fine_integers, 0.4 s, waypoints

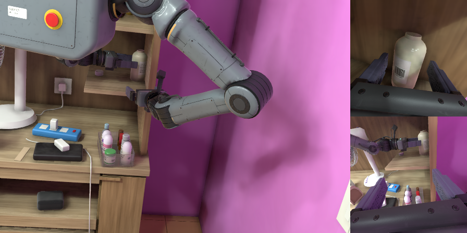R 354 -167 1026, 82 56 -14, 57 -82 0, 94. L 707 -6 1013, 53 -85 -7, -85 -53 0, 82. Base. Camera -1030 -557 1560, 90 17 -39, 24 -96 14
35357,-16672,102560,-20182,-6250,-17551,9400,70696,-634,101281,16726,-9294,15611,8212,0,0,0

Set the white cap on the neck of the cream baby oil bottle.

35355,-16696,102567,-20178,-6258,-17546,9400,72519,-3562,100889,16707,-9311,15583,8212,-7,-15,0
